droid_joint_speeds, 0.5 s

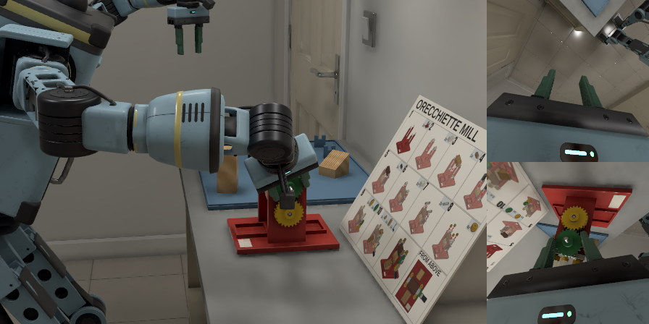R joints 103 79 -80 74 -44 76 68, 510 -491 130, 28 70 -66, -92 -1 -39, 47. L joints 148 77 -96 115 -72 110 -22, 384 399 254, 0 1 -100, -89 -45 -1, 47. Torso joints 421. Base. Camera 280 -1715 543, 12 95 -28, 99 -12 -1

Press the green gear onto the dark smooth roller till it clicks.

[-0.01, 0.00, 0.01, -0.07, 0.01, 0.04, -0.04, 0.66, 0.00, -0.01, 0.00, 0.00, 0.00, 0.00, 0.01, 0.57, 0.000, 0.000, 0.001, 0.001]
